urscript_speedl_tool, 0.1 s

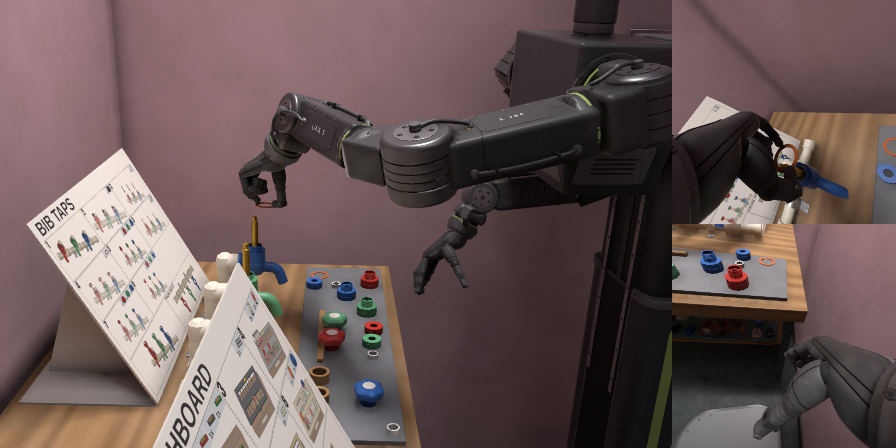R 231 595 1328, 8 84 -53, -88 31 36, 81, tips 13 -10 103, 18 89 104, 3 90 105, -11 90 102, -24 88 86. L -115 389 1196, 0 100 0, 79 0 -62, 18, tips 14 -18 91, 14 -60 92, 5 -38 54, -8 -35 48, -18 -34 44. Camera 570, 1 33 94, 100 -3 0

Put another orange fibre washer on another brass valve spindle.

speedl(in_tool([0.000, 0.000, 0.000, 0.00, 0.00, 0.00]), a=5) # right
rq_move(0) # right
set_thumb([0.000, 0.000, 0.000]) # right
set_index([0.000, 0.000, 0.000]) # right
set_middle([0.000, 0.000, 0.000]) # right
set_ring([0.000, 0.000, 0.000]) # right
set_little([0.000, 0.000, 0.000]) # right
speedl(in_tool([-0.044, -0.009, 0.024, -0.05, 0.03, -0.11]), a=5) # left
rq_move(245) # left
set_thumb([0.000, 0.000, 0.000]) # left
set_index([0.000, 0.000, 0.000]) # left
set_middle([0.000, 0.000, 0.000]) # left
set_ring([0.000, 0.000, 0.000]) # left
set_little([0.000, 0.000, 0.000]) # left
